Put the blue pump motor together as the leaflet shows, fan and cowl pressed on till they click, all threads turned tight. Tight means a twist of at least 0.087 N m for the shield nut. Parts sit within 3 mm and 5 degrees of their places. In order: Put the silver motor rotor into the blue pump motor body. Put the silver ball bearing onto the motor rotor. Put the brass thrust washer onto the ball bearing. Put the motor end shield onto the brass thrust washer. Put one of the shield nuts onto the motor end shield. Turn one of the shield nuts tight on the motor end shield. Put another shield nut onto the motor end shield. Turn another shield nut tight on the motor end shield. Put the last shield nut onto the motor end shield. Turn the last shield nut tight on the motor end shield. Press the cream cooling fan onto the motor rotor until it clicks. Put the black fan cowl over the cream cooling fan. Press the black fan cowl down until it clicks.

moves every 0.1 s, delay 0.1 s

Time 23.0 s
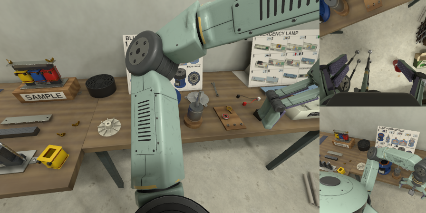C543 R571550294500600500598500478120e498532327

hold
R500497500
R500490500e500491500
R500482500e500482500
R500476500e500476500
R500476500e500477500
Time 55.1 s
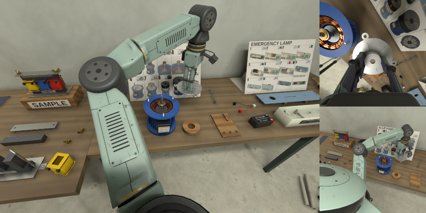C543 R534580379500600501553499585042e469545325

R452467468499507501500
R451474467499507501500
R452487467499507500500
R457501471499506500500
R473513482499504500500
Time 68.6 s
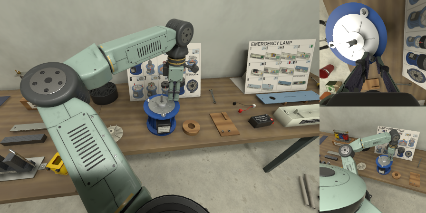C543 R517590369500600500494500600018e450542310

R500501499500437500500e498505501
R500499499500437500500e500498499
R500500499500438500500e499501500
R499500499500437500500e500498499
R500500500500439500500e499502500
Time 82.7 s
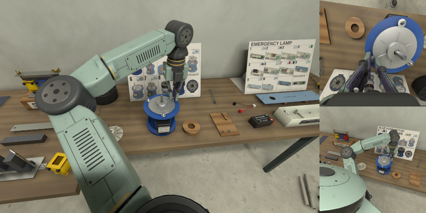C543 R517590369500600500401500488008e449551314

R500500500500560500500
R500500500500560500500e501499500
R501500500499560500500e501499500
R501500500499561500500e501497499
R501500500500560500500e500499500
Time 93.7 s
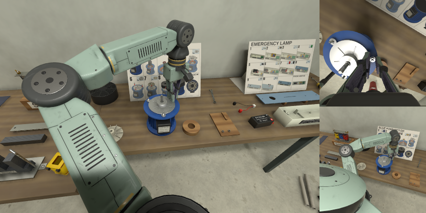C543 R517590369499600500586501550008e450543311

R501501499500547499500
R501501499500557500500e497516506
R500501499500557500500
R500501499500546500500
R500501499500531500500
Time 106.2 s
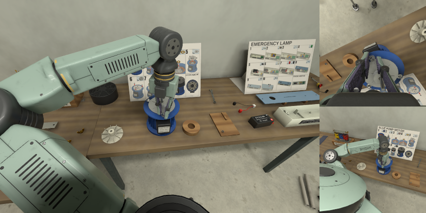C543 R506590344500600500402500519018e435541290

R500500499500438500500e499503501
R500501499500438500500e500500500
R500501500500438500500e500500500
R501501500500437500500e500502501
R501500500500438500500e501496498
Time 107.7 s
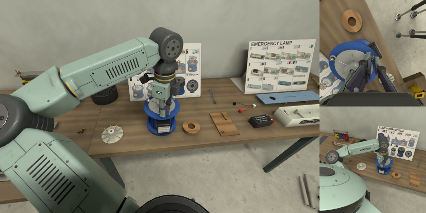C543 R506590344500600500451500413007e434549294

R500500501500561500500e500502501
R500500501500559500500e500500500
R500500501500560500500e500501501
R500500501500559500500e500500500
R500500501500560500500e501497499
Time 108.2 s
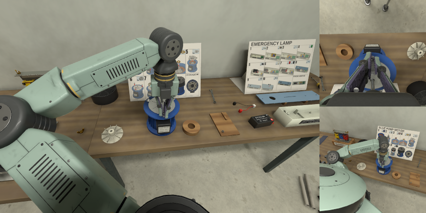C543 R506590344499600500401499513006e433550295

R501500501499559500500e500499500
R501500501499559500500e500500501
R501500501500560500500e500499500
R501500501500559500500e500502501
R501500501500559500500e500500500
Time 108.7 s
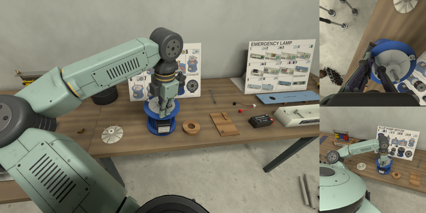C543 R506590344500600500454500589006e434550295

R501500500500560500500e500503502
R501500500500559500500e500501501
R501500500500559500500e501499500
R501500500500559500500e501500501
R501500500500560500500e500499500
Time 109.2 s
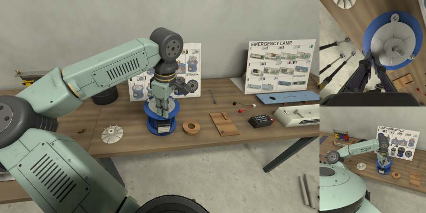C543 R506590344500600500555500583006e434550295

R501500500500561500500e500503502
R500500500500560500500e501499500
R500500500500556500500e500497498
R500500500500538500500e500493496
R500500500500519500500e501492496
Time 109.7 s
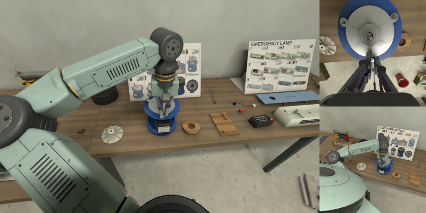C543 R506590344500600500600500493006e434550295

hold
hold
hold
R500499501500479500512
R500499501500458500500
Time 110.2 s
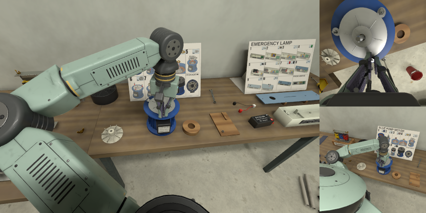C543 R506590344500600500597500476006e434548294

R500499501501444500500e503479489
R500500501501440500500e502486492
R500500500500437500500e501497499
R499500500500437500500e500503502
R499500501500438500500e500500500
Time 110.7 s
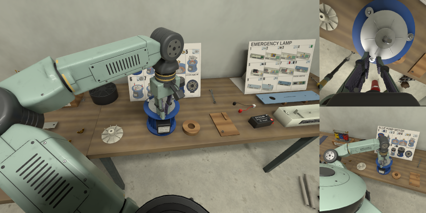C543 R506590344500600500569500572018e435542291

R499500501500438500500e500500500
R500500500500437500500e500499499
R500500500500437500500e500497498
R499500500500436500500e499500499
R499499499500437500500e498503500
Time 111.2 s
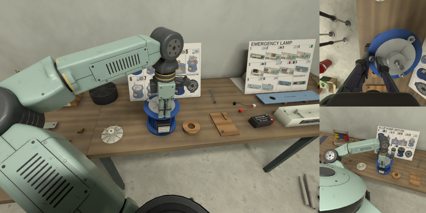C543 R506590344500600500476500597018e435541290

R499500499500437500500e499501499
R500500499500437500500e499500499
R500500499500437500500e500498498
R500500500500437500500e501496497
R500501500500437500500e500500499
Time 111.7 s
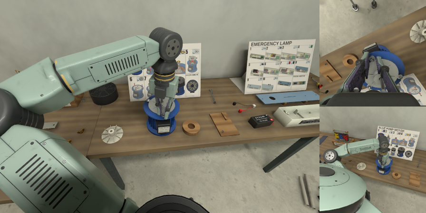C543 R506590344500600500402500520018e435541290

R500500499500438500500e499503501
R500501499500439500500e500500500
R500501499500438500500e500500500
R501500499500437500500e500502502
R501500500500439500500e502495499
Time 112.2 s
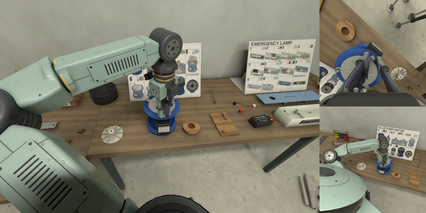C543 R506590344500600500440500420018e435541289

R501500500500441500500e503493498
R500500500500450500482e502495498
R500500500500472500500
R500500500500496500500
R500500500500525500500
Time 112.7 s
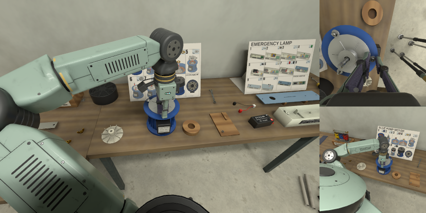C543 R506590344500600500524500403012e435539289

R500500500500547500500e495526514
R500500500500558500500
R500500501500560500500e497525513
R500500501500560500500e499512506
R500500501500560500500e500502501
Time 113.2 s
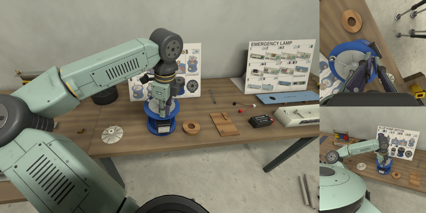C543 R506590344500600500450500413007e433550294

R500500501500559500500e500500500
R500500501500560500500e500498499
R500500501500559499500e500499499
R500500501500560499500e500501500
R500500501500560500500e500500500
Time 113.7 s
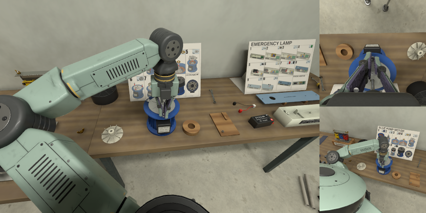C543 R506590344500600500401500513006e433550294

R501500501500559500500e501503503
R501500501500560500500e501499501
R501500501500560500500e501501502
R501500501500559500500e501500501
R501500501500558500500e501499500
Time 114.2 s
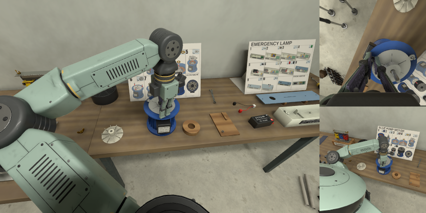C543 R506590344500600500464500593006e433551295

R501500500500559500500e501501502
R501500500500560500500e501499501
R501500500500560500500e501501502
R501500500500560500500e501498500
R501500500500559500500e500499500
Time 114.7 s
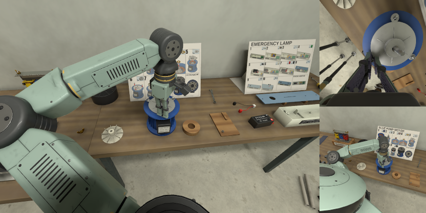C543 R506590344500600500556500583006e434551295

R501500500500559500500e500500500
R500500500500559500500e500497498
R500500500500556500500e500502501
R500500500500538500500
R500500500500515500512
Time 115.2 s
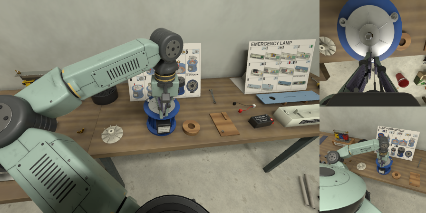C543 R506590344500600500600500492006e434551295

R500499501501485500500
R500499501501461500500
R500499500500446500500
R500500500500439500500
R499500501500438500500e503482491
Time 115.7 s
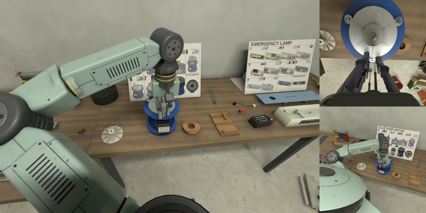C543 R507590344500600500597500525018e434546293

R499500500500437500500e501494497
R499500500500437499500e500499498
R500500500500437500500e500500500
R499499500500438500500e499503501
R499499501500438500500e500498498
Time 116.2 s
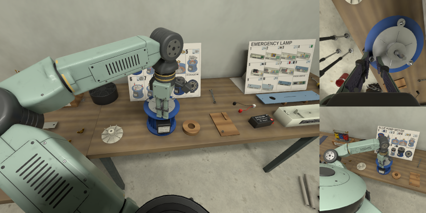C543 R506590344500600500509500600018e435542291

R499500500500438500500e500498498
R500500500500437500500e499501500
R500500499500438500500e499500499
R499500499500438500500e500500499
R499499499500438500500e499502500
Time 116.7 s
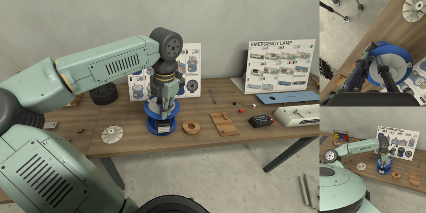C543 R506590344500600500420500560018e435541290

R500499500500438500500e499501500
R501500500500438500500e500498499
R501501499500437500500e500498498
R500500499500438500500e501497498
R500500499500437500500e500499499
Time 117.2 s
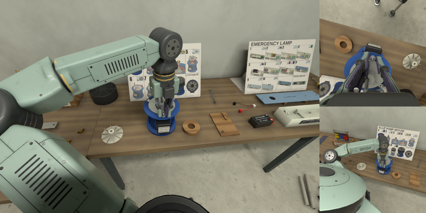C543 R506590344500600500411500455018e435541290

R500500500500436500500e500502502
R501500500500439500500e501497499
R501500500500441500500e501498500
R501500499500448500500e502495498
R501500500500469500500
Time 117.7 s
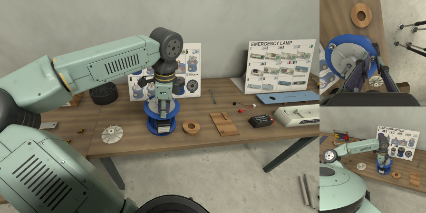C543 R506590344500600500501500400018e435540289

R500500500
hold
R499500500500500500500
hold
R500501500
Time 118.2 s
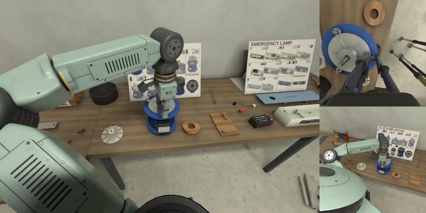C543 R506590344500600500528500404018e435539288

R500501500500501500482
R500501500500503500500
R500500500500509500500
R500500500500528500500
R500500500500547500500
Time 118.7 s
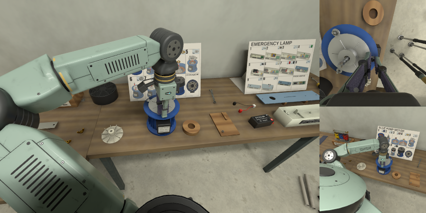C543 R506590344500600500522500403008e435540289

R500500500500557500500e495531516
R500500501500559500500e497526514
R500500501500560500500e499512507
R500500501500559500500e500500500
R500500501500559500500e500502501
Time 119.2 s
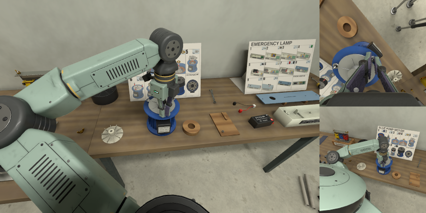C543 R506591344500600500425500433006e433550294

R500500501500560500500e500500500
R500500501500560500500e499503501
R500500501500560500500e500500500
R500500501500559500500e501496498
R500500501500560500500e501499500
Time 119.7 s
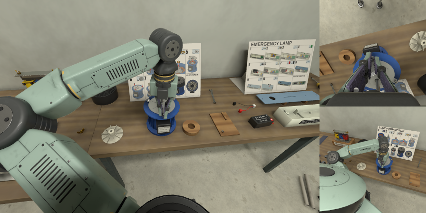C543 R506590344500600500403500523006e433551295

R501500501500560500500e501498500
R501500501500560500500e501501502
R501500501500559500500e501499501
R501500501500559500500e501499501
R501500500500559500500e500503502
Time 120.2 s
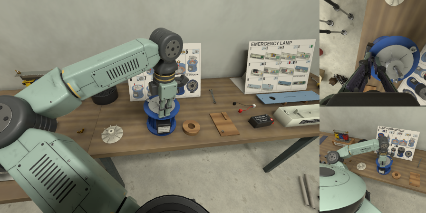C543 R506590344500600500484500599006e434550295

R501500500500559500500e501500501
R501500500500560500500e501502502
R501500500500559500500e501498500
R501500500500560500500e501498500
R500500500500560500500e501500501
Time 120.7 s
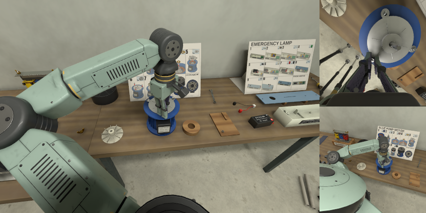C543 R506590344500600500572500570006e434551295

R500500500500559500500e500500500
R500500500500556500500e500502501
R500500500501538500500
R500500500501516500512
R500499501500485500500
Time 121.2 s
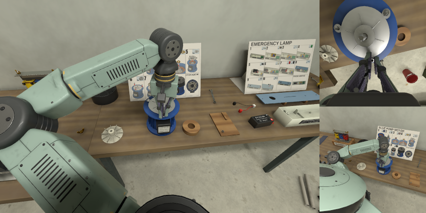C543 R506590344500600500598500481006e433552295

R500499501500461500500
R500499500500446500500e503474487
R500500500500440500500
R499500500500438500500e503484492
R499500501500438500500e501497498
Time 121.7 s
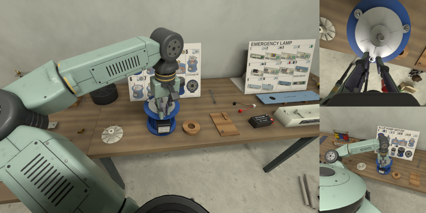C543 R506590344500600500589500545018e435543291

R499500501500438500500e500499499
R500500500500437500500e500499499
R499500500500438500500e499502501
R499500500500437500500e499502500
R499500500500437500500e500500499
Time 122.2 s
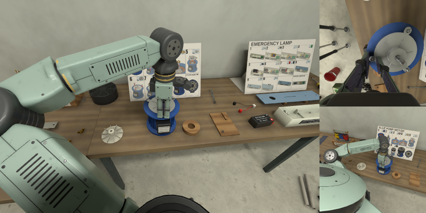C543 R506590344500600500498500600018e435542291

R500500499500438500500e500499499
R499500500500437500500e500497498
R499500500500439500500e500499499
R500500499500438500500e499503501
R500500499500437500500e500501500
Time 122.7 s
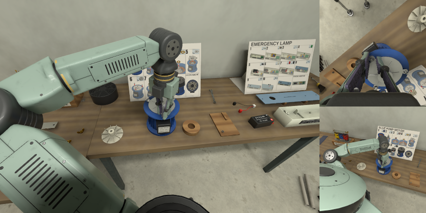C543 R506590344500600500405500532018e435542290

R500500499500436500500e500499499
R500500499500438500500e500502501
R501501499500437500500e501497499
R501501500500438500500e501497499
R500501500500438500500e501500501
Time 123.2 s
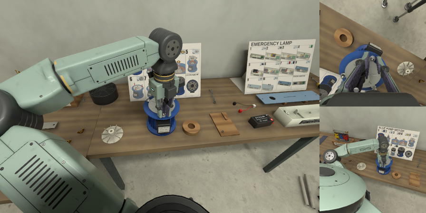C543 R506590344500600500423500436018e435541290

R500501500500439500500e501497499
R500501499499442500500e501498500
R500501499499449500482e502495498
R501501500500472500500
R500501500500497500500
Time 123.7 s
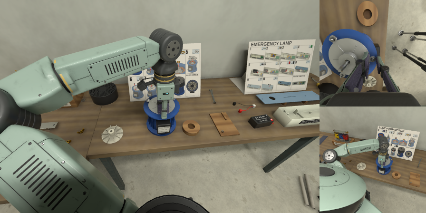C543 R506590344500600500517500402018e435540289

R500500500500526500500
R500500500500548500500e495526514
R500500500500558500500
R499500501500559500500
R499500501500560500500e499512506
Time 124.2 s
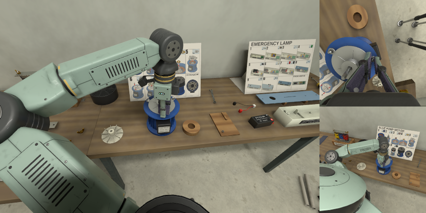C543 R506591344500600500469500405007e434547293

R500500501500561500500e500500500
R500500501500561500500e500500500
R500500501500560500500e500500500
R500500501499561500500e500499500
R500500501499561500500e501499501
